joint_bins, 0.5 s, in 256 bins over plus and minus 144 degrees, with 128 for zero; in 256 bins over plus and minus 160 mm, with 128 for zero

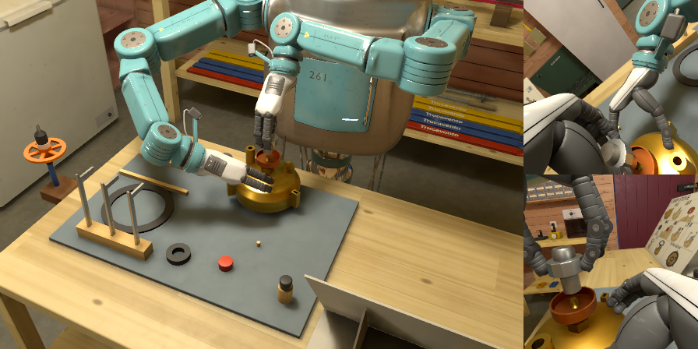R joints 82 49 -91 88 144 -61 -33, 425 -122 86, -62 41 -66, 47 88 9, 66, tips 17 6 125, 21 87 125, 5 87 125. L joints 107 -6 -89 106 63 -101 108, 391 -105 172, 0 0 -100, -100 2 0, 32, tips 15 -22 124, 22 -69 125, 4 -69 126. Torso joints 288. Base. Camera 1243 113 792, -75 -20 -64, -27 96 1

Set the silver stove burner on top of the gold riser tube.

128 128 128 128 128 128 128 176 126 128 127 128 128 128 126 128 128 128 127 127 128 128 128 129 47 129 132 130 128 126 129 129 127 129 129 128 128 128
